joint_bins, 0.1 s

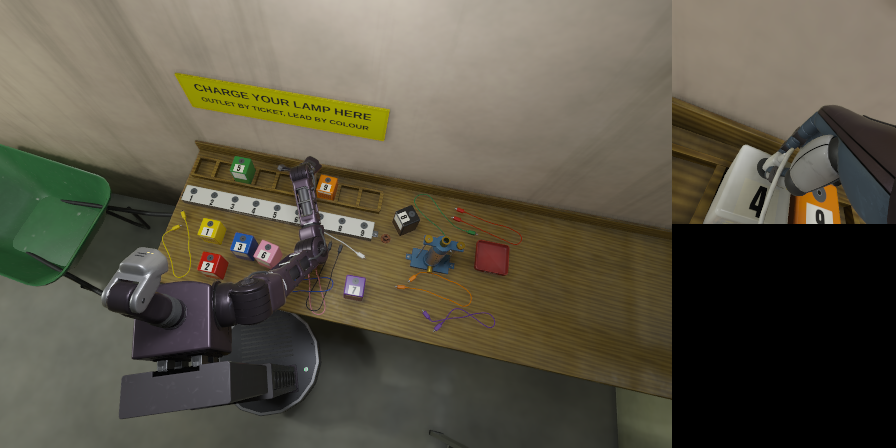R joints 34 31 -15 74 18 -66 44, 614 -327 130, 13 16 -98, 83 -56 1, 3, tips 14 29 104, 13 51 106, 6 38 52, -9 36 47, -18 35 43. Torso joints 815. Base. Camera -120 -359 1387, 37 -4 -93, -13 -99 -1

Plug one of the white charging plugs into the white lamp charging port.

124 128 134 128 137 137 127 0 128 128 128 128 128 128 128 128 128 128 128 128 128 128 128 128 128 128 128
